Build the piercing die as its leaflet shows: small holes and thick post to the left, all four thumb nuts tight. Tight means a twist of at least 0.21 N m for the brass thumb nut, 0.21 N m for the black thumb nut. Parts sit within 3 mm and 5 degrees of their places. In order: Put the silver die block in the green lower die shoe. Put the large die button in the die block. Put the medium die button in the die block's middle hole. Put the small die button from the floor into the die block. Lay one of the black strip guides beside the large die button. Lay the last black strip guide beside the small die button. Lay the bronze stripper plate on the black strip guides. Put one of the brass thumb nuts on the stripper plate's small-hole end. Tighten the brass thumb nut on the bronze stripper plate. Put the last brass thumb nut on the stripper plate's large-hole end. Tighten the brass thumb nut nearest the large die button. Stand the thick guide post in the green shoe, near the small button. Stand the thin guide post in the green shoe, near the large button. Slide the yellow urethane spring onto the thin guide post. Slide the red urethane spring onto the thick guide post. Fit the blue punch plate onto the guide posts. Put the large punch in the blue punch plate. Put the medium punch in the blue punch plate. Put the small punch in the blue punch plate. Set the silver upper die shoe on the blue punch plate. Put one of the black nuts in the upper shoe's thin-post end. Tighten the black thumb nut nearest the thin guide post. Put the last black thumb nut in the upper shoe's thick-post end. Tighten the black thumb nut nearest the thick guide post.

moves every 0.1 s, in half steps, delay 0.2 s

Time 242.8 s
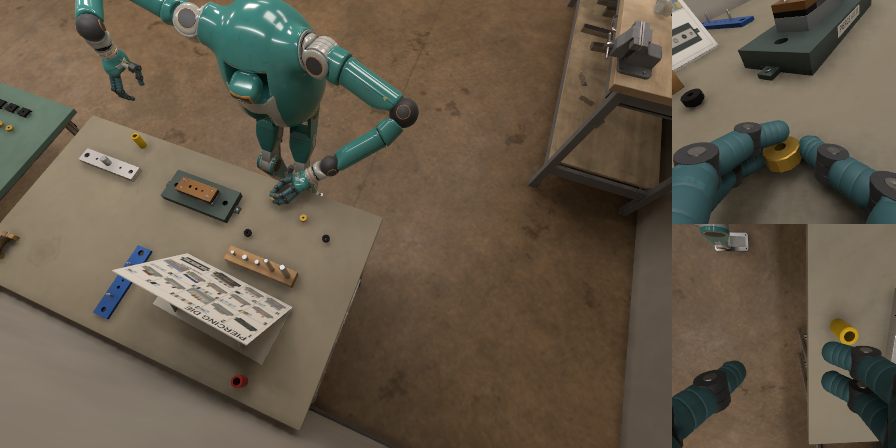C567 R322733481500600499462499408053t500464645i512534646m488534646e307675555 L444783399412539473484528595013t500518645i512495645m488481647e555724441

L500500500
hold
hold
hold
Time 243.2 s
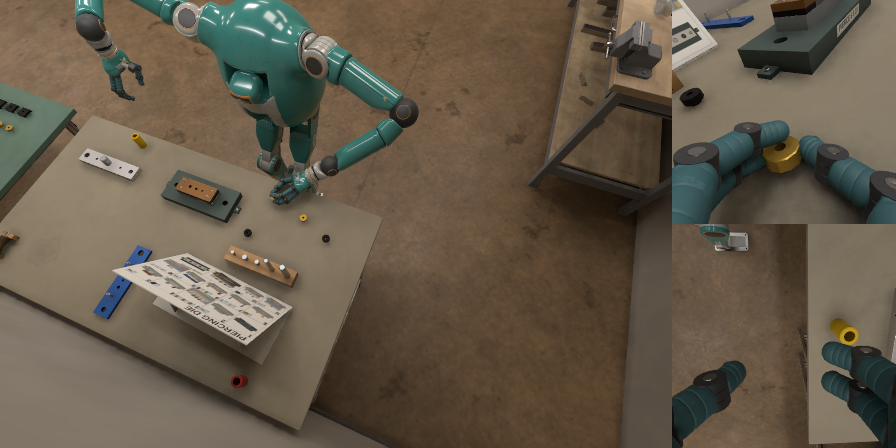C567 R322733481500600499462499408053t500464645i512534646m488534646e307675555 L444783399412539473484528595013t500518645i512495645m488481647e555725441

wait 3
Lt500498499m500503499
Lt500501500m500499500
Lt500502500i500498500m500498500
Lt500503500i500496500m500497500
Lt500504500i500495500m500496500
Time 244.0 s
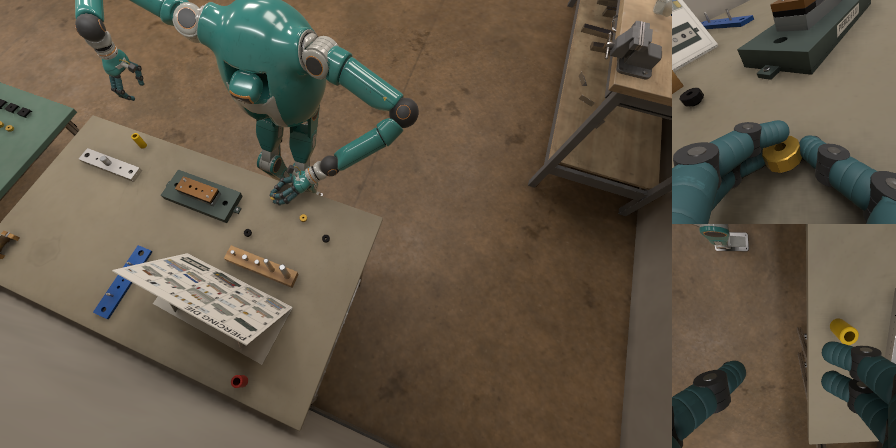C567 R322733481500600499462499408053t500464645i512534646m488534646e307675555 L444783399412539473484528595014t500519645i512495645m488480647e555725441

Lt500509500i500485501m500492500
Lt500507500i500482501m500494499
Lt500504500i500484501m500497499
Li500490501
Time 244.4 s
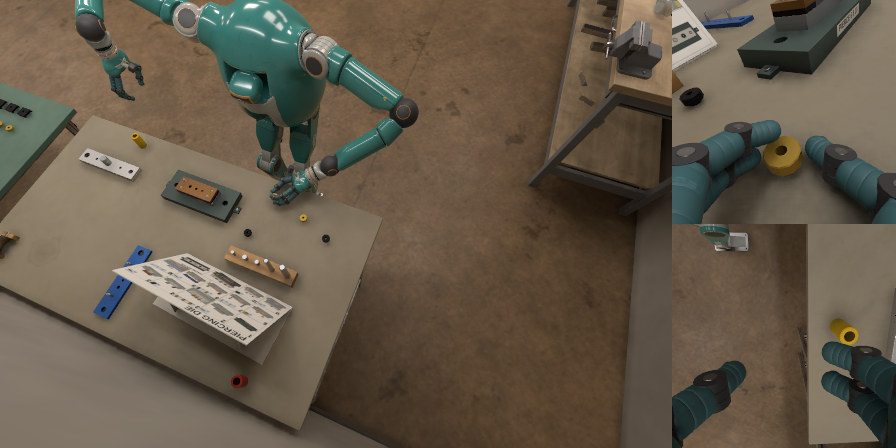C567 R322733481500600499462499408053t500464645i512534646m488534646e307675555 L444783399412539473484528595024t500524645i512490645m488476647e555725441

L500500500t500501501
Lt500502501
hold
L500498500
L500496500
L500494500502500495500
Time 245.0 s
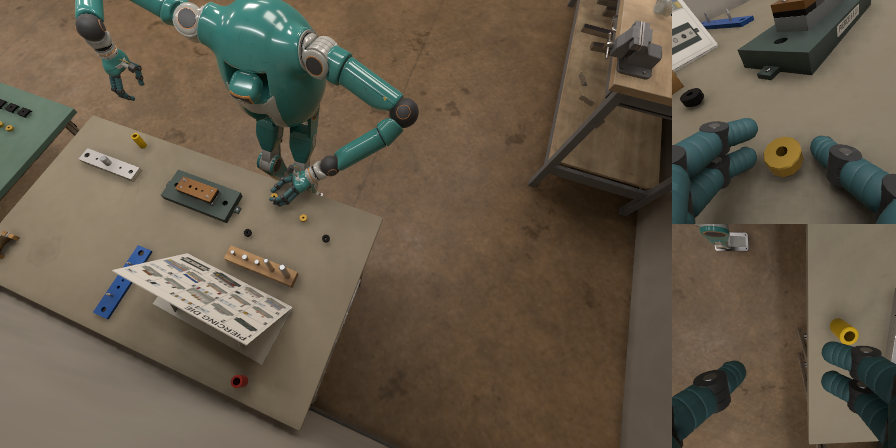C567 R322733481500600499462499408053t500464645i512534646m488534646e307675555 L444783399412539473484528595037t500528645i512474646m488473646e555724441

L499492498504500488500t500499500
L497488499510498477500
L496486500515496463500
L497484497517494452500
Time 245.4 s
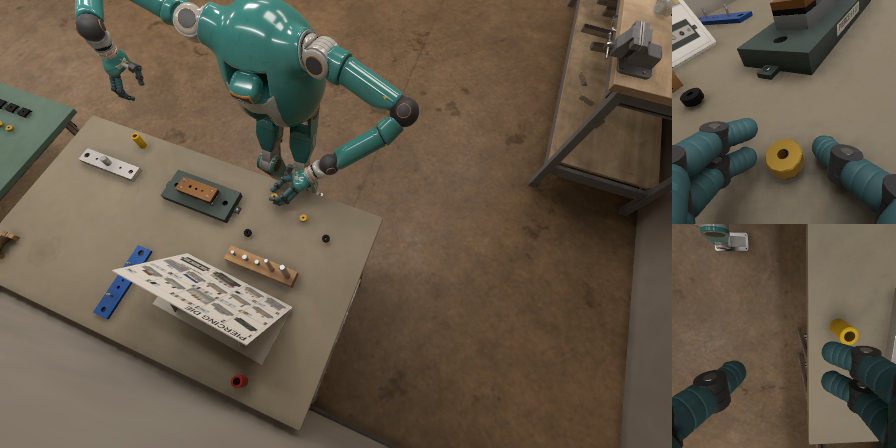C567 R322733481500600499462499408053t500464645i512534646m488534646e307675555 L444782399414543474485528595038t500529646i512474646m488473646e555722440

L497486497521492446500
L497488499522492443500
L496490500523494441500
L497492497521494441500
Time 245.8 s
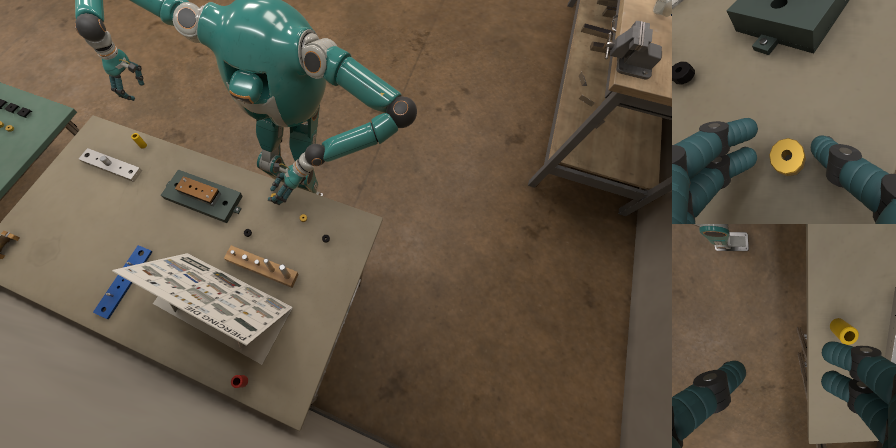C567 R322733481499600499462499408053t500464645i512534646m488534646e307675555 L443779399434572478488519597037t500528646i512473646m488473646e550715431

L495492498520494444500
L495494498520494449500
L497498497518494454500
L497498497513496464500
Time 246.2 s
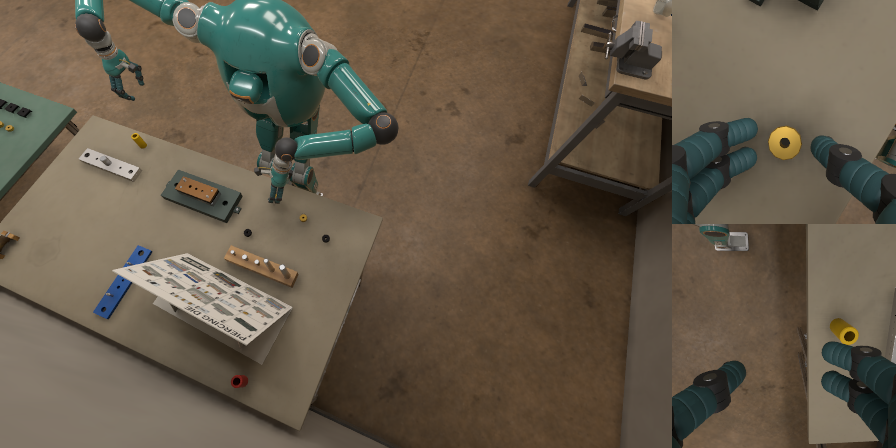C567 R322733481499600499462499408053t500464645i512534646m488534646e307675555 L443778399471595489489508599037t500528646i512473646m488473646e534716417

L497498499509498475500
L500500500505498485500
L500502500
hold
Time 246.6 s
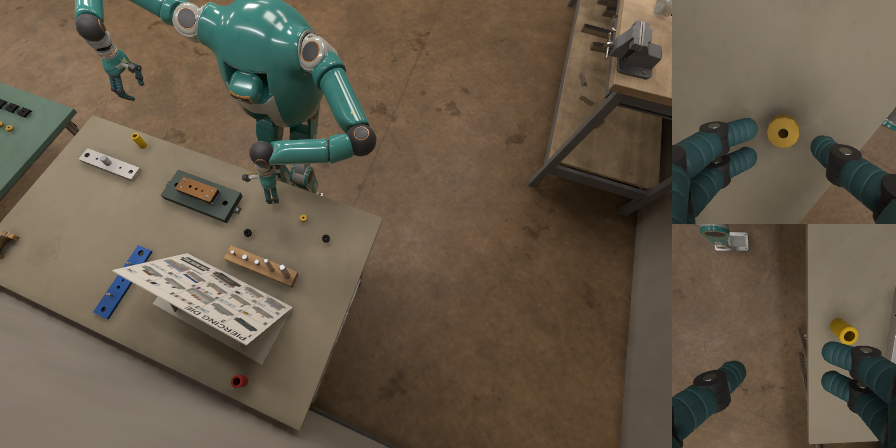C567 R322733481500600499462499408053t500464645i512534646m488534646e307675555 L443777399498600499487500599037t500528646i512473646m488473646e518717408

hold
L499500498500474500500
L497500497500446500500
L497502497500422500500
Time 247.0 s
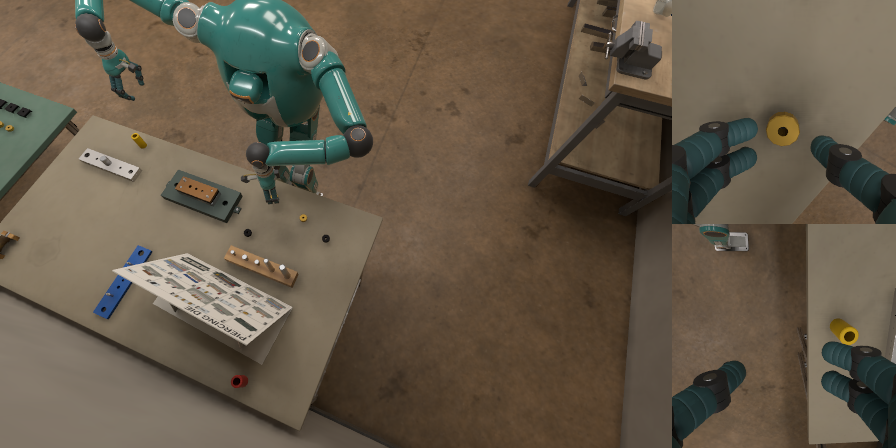C567 R322733481500600499462499408053t500464645i512534646m488534646e307675555 L443777399501600500487500599037t500528646i512473646m488473646e517717408

L499504498503404501500
L500504500503396501500
L500504500500394500500
L500508500500398500500
